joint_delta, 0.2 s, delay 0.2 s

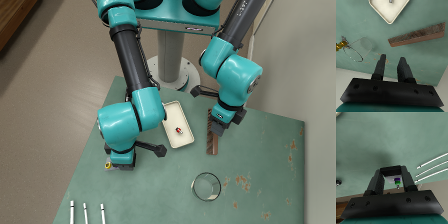R joints -18 66 50 -25 60 -68, 850 -48 949, 22 2 -97, 97 9 22, 43. L joints -8 38 99 -43 33 -84, 724 216 976, 34 0 -94, -78 55 -29, 30. Camera 964 65 1588, -40 -2 -92, -12 99 3

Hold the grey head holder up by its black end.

R524456506697468673490
